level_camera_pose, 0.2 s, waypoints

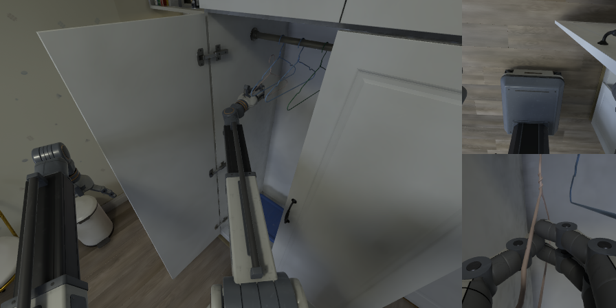R 139 387 936, 57 -19 80, 81 0 -58, 0, tips 0 -4 145, 12 4 146, -12 4 146. L -500 613 419, 0 100 0, 68 0 73, 126, tips 0 75 145, 12 -74 147, -12 -74 147. Camera 1640, 0 65 76, 100 0 0
R535597484557481580581500442000t500500500i500500500m500500500 L375653355500600500568500573126t500500500i500500500m500500500

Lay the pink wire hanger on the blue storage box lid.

R535611484557481580581500442000t500504498i500496498m500496498
